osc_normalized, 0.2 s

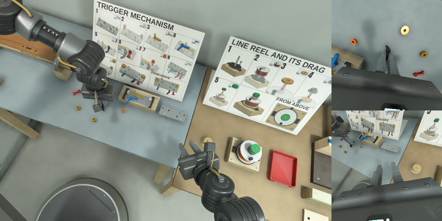R 539 -222 146, 44 62 -64, 82 -58 0, 26. L 507 155 16, 0 0 -100, -55 83 0, 8. Base. Camera 309 -231 843, 37 18 -91, 61 -79 9

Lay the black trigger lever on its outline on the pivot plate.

[0.000, 0.000, 0.000, 0.000, 0.000, 0.000, 0.54, 0.011, -0.029, 0.122, 0.001, 0.001, 0.138, 0.99, 0.000, 0.000, 0.000]
